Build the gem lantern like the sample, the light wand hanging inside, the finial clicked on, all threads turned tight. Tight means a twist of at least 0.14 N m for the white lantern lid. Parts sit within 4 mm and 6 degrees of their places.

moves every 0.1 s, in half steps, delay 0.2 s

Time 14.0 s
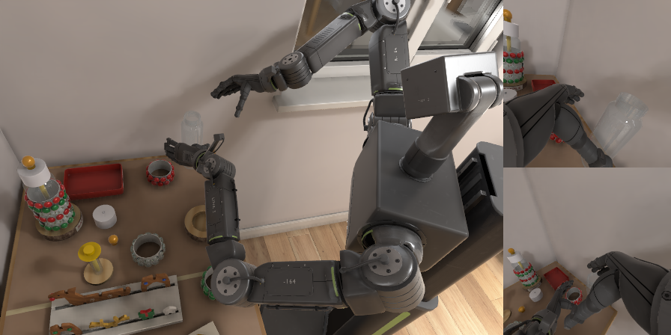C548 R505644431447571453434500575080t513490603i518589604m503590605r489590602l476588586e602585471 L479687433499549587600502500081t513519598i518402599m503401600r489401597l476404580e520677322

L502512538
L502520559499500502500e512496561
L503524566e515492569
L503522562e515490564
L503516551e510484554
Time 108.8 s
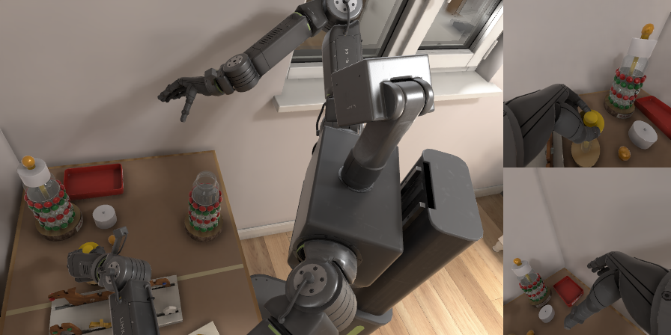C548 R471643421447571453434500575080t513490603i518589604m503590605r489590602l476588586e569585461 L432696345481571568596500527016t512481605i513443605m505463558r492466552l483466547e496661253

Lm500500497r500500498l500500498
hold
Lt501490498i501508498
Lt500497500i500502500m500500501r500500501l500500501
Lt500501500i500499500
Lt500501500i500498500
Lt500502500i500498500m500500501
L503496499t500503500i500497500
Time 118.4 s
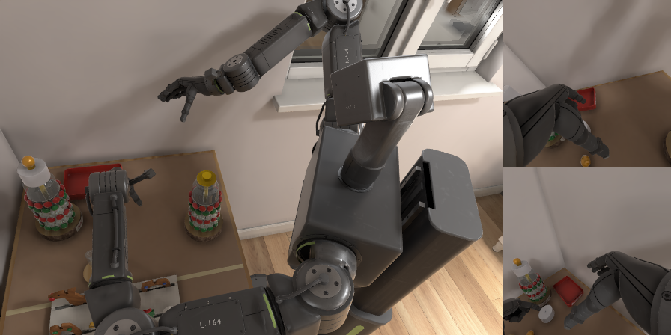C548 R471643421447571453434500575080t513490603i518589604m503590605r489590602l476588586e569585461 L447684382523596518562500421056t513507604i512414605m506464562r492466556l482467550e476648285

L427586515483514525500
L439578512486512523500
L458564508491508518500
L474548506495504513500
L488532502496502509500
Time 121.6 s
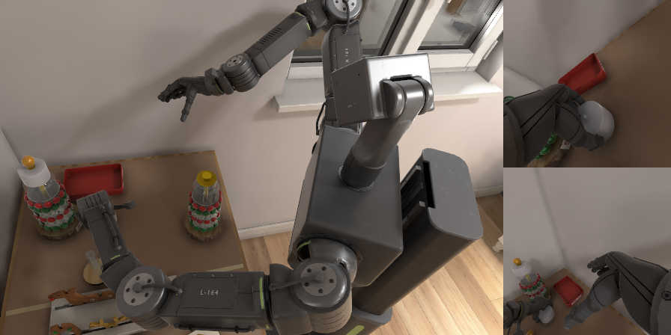C548 R471643421447571453434500575080t513490603i518589604m503590605r489590602l476588586e569585461 L425721386500600500551500414036t513495605i513430605m506464559r492466553l483467548e478661306

Lm500500497r500500498l500500498
hold
Lm500500497r500500498l500500498
L503494497
L503484497
L501472498t502484499i501516498m500499499r500499498l500499499
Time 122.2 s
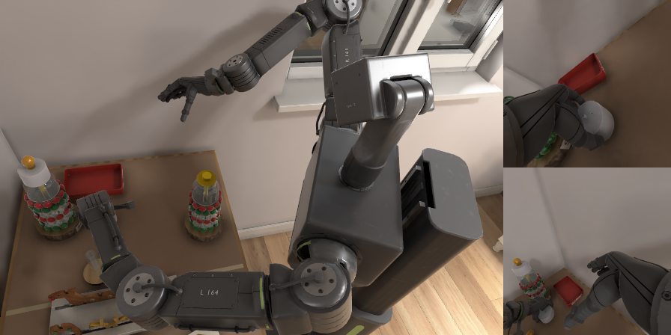C548 R471643421447571453434500575080t513490603i518589604m503590605r489590602l476588586e569585461 L425721386500600500551500414036t512494605i513429605m506464554r492466550l482467545e478661306

L501460498
L501452498
L502444496
L503446497500502500500
L503452497t500484499r499499499l500499499
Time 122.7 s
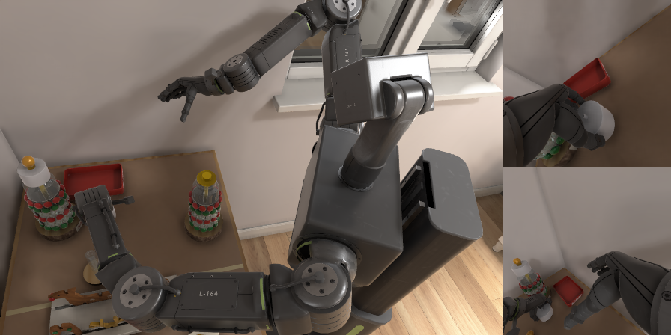C548 R471643421447571453434500575080t513490603i518589604m503590605r489590602l476588586e569585461 L425716386500600500551500414036t513495605i513429605m506463553r492465548l482466544e477658304

L503466497
L502480496
L501488498
hold
hold
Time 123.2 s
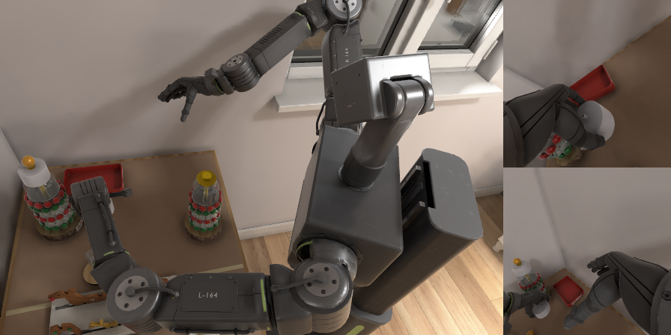C548 R471643421447571453434500575080t513490603i518589604m503590605r489590602l476588586e569585461 L425707385500600500550500413036t513495605i513429605m506463553r491465547l482465543e476655302

hold
B499500500
B491500500
B476500500
L508494497500500500500 B461500500
L513490495 B451500500
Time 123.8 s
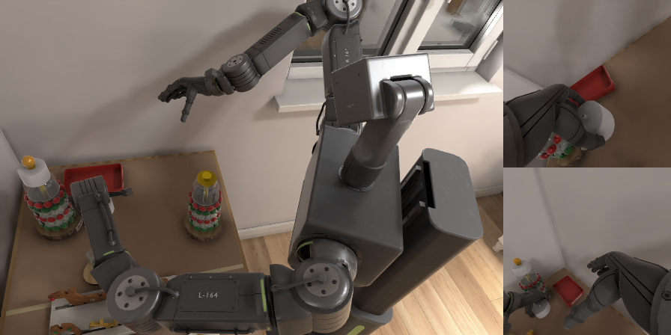C548 R471644421447571453434500575080t513490603i518589604m503590605r489590602l476588586e570585461 L425707385500600500550500413036t513495605i513429605m506463553r491464547l482465543e477654302

R512494496 B449500500
B453500500
B465500500
B482500500
hold
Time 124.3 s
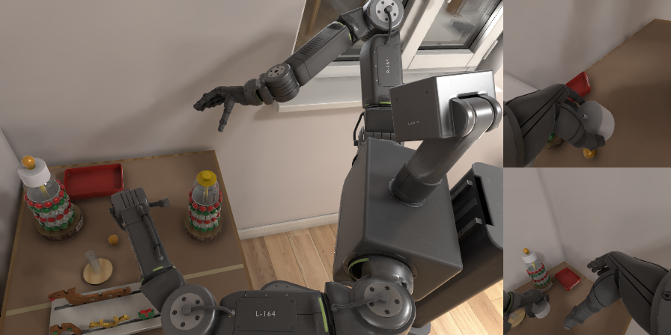C548 R497643414447570453434500575080t513490603i518589604m503590605r489590602l476588586e593585455 L451705378500600500550500413036t513495605i513429605m506463553r491464547l482465543e501654296

hold
hold
hold
hold
hold
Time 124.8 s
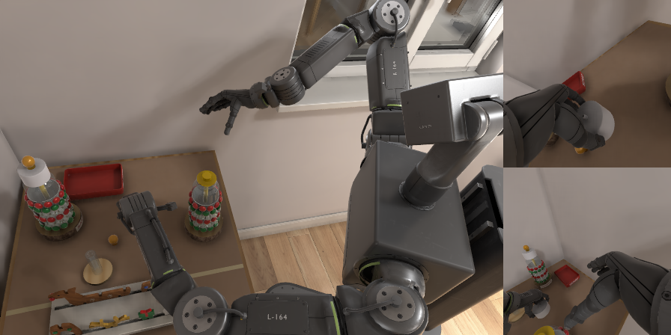C548 R498644414447571453434501575080t513490603i518589604m503590605r489590602l476588586e597585454 L453707378501600500550499413036t513495605i513429605m506463553r491464547l482465543e505655295

hold
hold
hold
hold
R501496498 L505494498
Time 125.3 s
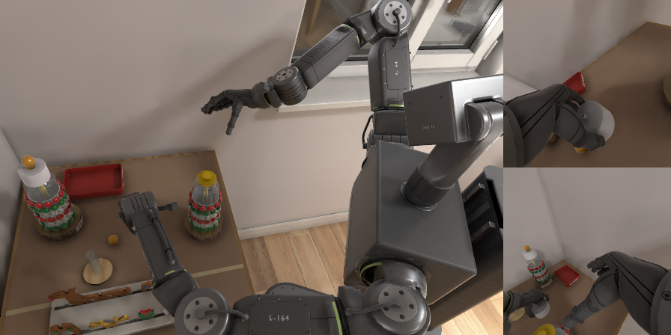C548 R500644414447571453434500575080t513490603i518589604m503590605r489590602l476588586e598585454 L454707378500600500550500413036t513495605i513429605m506463553r491464547l482465543e505654295

R489486500497492503500 L513478501
R472476504495484507500 L521456502500502500500
R460476514490472509500 L532424507
R454490522487464512500 L542402509500504500500
R466522519483458515500 L548386509500506500500
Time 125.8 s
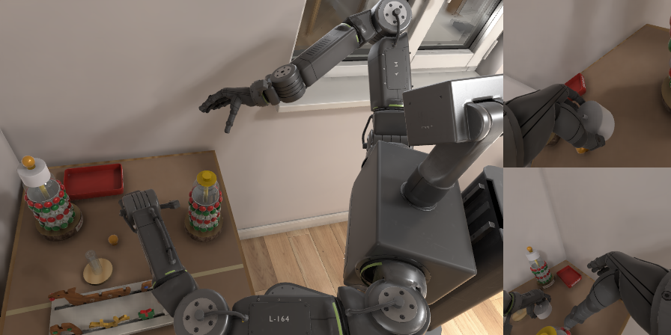C548 R499642414448570451432500574080t513490603i518589604m503590605r489590602l476588586e598585454 L455705378500600500550500413036t513495605i513429605m506463553r491464547l482465543e505653294

R483556510483458515500 L552382511500506500500e492446488
R499578502481458514500 L554382511501506498500e493440491
R507586499480458511500 L556384512501506498500
R512588492478456511500 L560386512501508498500
R513590488479456509500 L565386511498508499500
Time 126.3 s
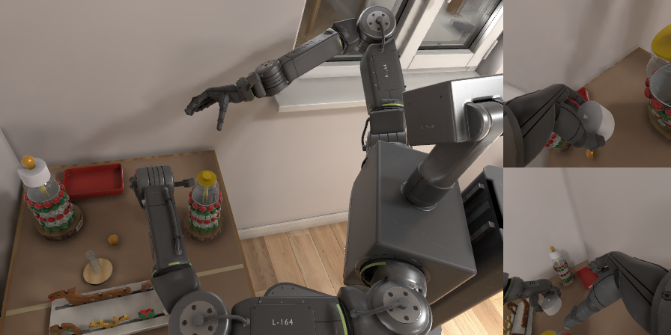C548 R492647416460558430413500550080t513490603i518589604m503590605r489590602l476588586e595597462 L464681380500600500547500412036t513495605i513429605m506463553r491464547l482465543e503643290

R514590482480456507500e452560511 L569390511498508499500
R515590480478458506500e436544497 L576396514e502442512
R513584475481462505500e424530486 L587414519501506498500e503432508
R512576470481466503500e418522479 L597434521501506498500e506438511
R508558469487474501500e426514476 L594476519e504464512
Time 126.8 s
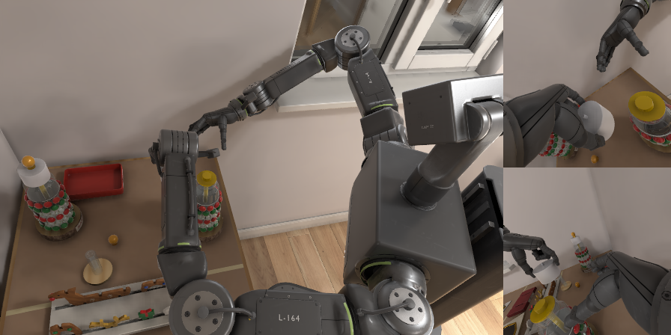C548 R494666413482544412402500520080t513490603i518589604m503590605r489590602l476588586e588613467 L477658383500600500542500409036t513495605i513429605m506463553r491464547l482465543e502631290

R508542469491480501500e444514479 L580514516500504500500e499492508
R505524476494488500500e466512488 L555536509500504500500
R502512484e478506491 L533540505
Re489504495 L516528502
L509516499
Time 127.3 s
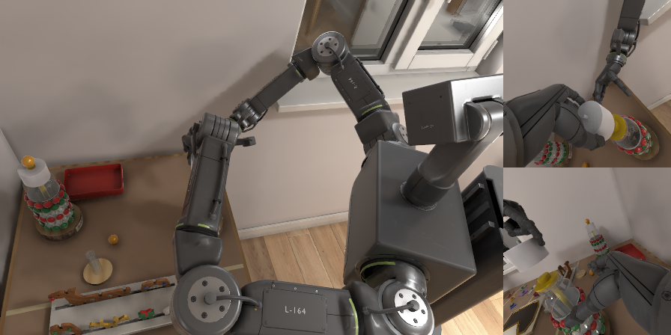C548 R497678407499535406400500501080t513490603i518589604m503590605r489590602l476588586e575616463 L495654388500600500539500408036t513495605i513429605m506463553r491464547l482465543e503624292

L503508497
hold
hold
hold
hold
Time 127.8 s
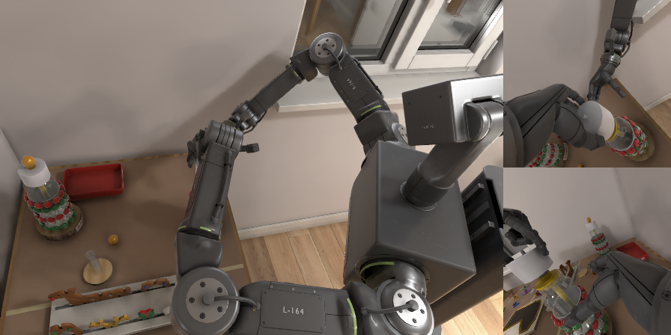C548 R497678407500534406400500500080t513490603i518589604m503590605r489590602l476588586e574617463 L497658388500600500539500408036t513495605i513429605m506463553r491464547l482465543e503626292

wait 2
Rt500497499i500504498m500501499
Rt500490495i500511494m500507496r500504498l500502499
Rt500484490i500516490m500511493r500508495l499506496
Rt499483488i500517488m500517488r500516490l498513490
Rt498488490i500511491m500512491r500517488l498514487
Ri500506493m500510492r500512491l499510490
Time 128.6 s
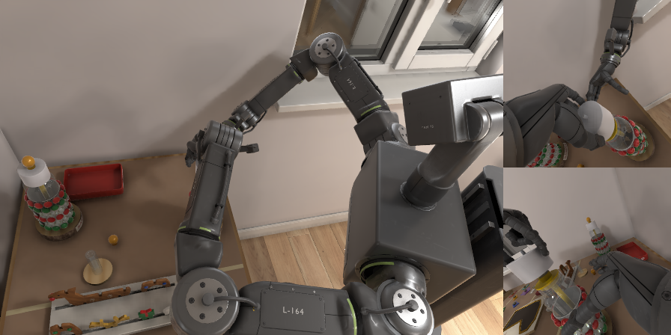C548 R497678407500534406400500500080t513477597i518599600m503598600r489595599l476592583e574617463 L497658388500600500539500408036t513495605i513429605m506463553r491464547l482465543e503626292

Ri500505495r500506494
Rm500503498l500503496
R502498494t502502502i500497503m500498503r500497503l501497504
R500500478t502508507i500490508m500492508r500491508l501495505
R500504459t502511508m500491507l501497503
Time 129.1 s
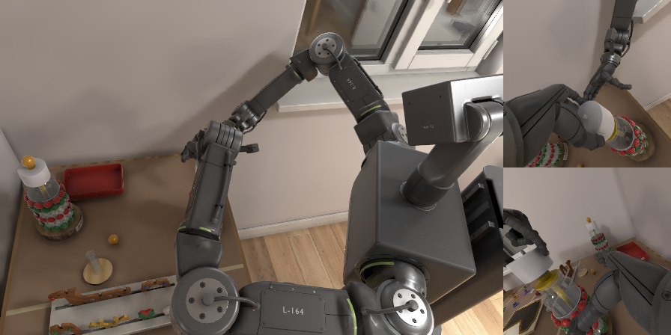C548 R497678407500534406400500500080t511469589i518610590m503610591r489610588l475603573e574617463 L497658388500600500539500408036t513495605i513429605m506463553r491464547l482465543e503626292

R498508443t501505504i500498501m500499500r500495504l501498501
R498508436t500497497i500497501m500497501r500498501l500499501e469508485
R501510440t500498499i500497502m500496503r500497502l500498502e466500482
R502508447t500501501m500495504l500498502e462492476
R503508451t500503502e464492477
